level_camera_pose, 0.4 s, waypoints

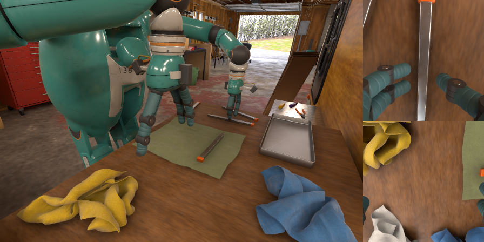R -22 178 346, 0 100 0, 53 0 85, 126, tips 0 -75 146, 12 74 147, -12 74 147. L 220 302 759, 0 100 -1, -47 -1 -88, 30, tips 0 24 145, 12 -23 147, -12 -23 146. Base. Camera 1138, 1 41 91, 100 -3 0
R494545336500600500553500585126t500500500i500500500m500500500 L555576440500600499453499412030t500500500i500500500m500500500 B500500500

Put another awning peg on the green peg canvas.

L555580440501600499453500412030
